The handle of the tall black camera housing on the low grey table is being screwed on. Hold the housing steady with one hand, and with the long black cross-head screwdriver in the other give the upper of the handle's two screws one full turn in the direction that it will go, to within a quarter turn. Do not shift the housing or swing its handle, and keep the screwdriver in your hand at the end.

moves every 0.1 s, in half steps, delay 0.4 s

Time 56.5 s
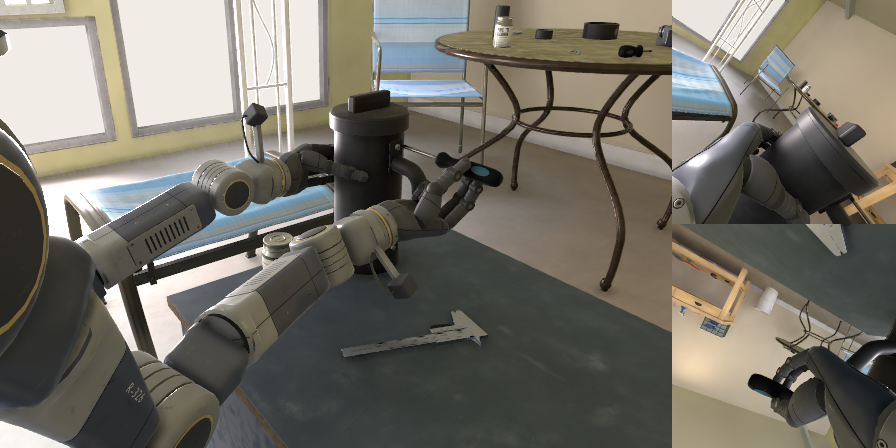C525 R545563427563427527553565554016t516530624i527560625m507561625r490543556l478542551e461583334 L507573464598514513513500401096t514514622i521394624m504395626r488396622l473402606e408592379

R503498494 Lt500501499i500499500m500499500r500499500
R503498494500496498500 L500498500t500502499i500498499m500498499r500498500l500499499
R501496494498494498500i494481492m500482491 L504498500t500502499i500497498m500497498r500497500l500497499
R498496496498492498500 L508498499t500503500i500496498m500496498r500496499l500497498
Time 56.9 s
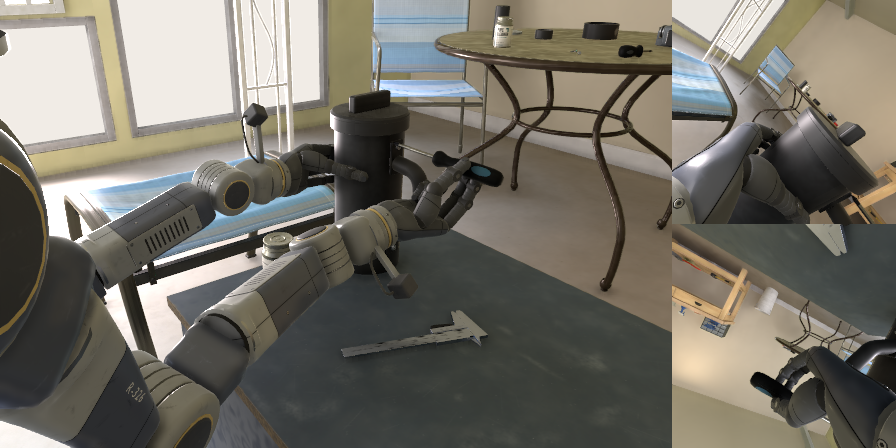C525 R545563427563427527553565554016t516530624i523562626m504559625r490543556l478542551e461583334 L507573464598514513513500401096t515514622i521394624m504395625r488396621l473402606e408592379

R496496498498492498500 L510498499t500505498r500495498l500491495
R498498496498494498500i497478490m501483491 L508500499t501502499l499492495
L506500499i500501500
R500498498 Lt500498501i500501500
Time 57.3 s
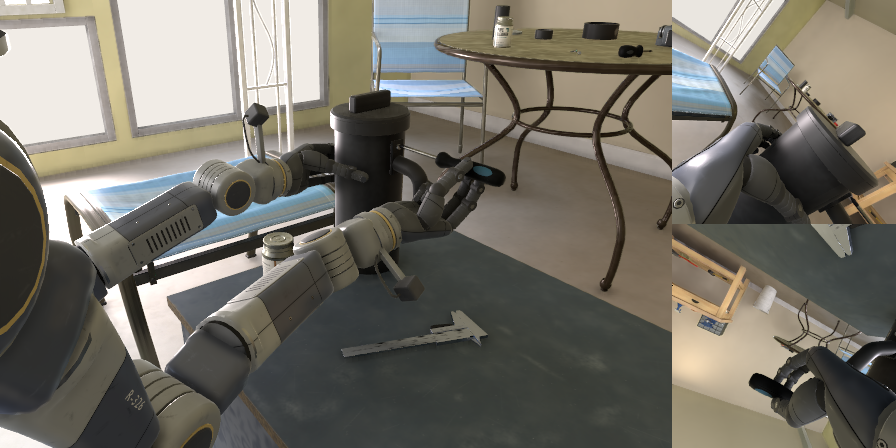C525 R545563427561426530552565555016t516530624i525561626m504560625r490543556l478542551e461584332 L508573464598514513513500401096t514518620i521392623m504392624r488393621l473400604e409592380

Rt504540481i494482492m503484492 Lt500497501
Ll500498499
hold
Rt505540481i494481492m498481490 Lt500499500
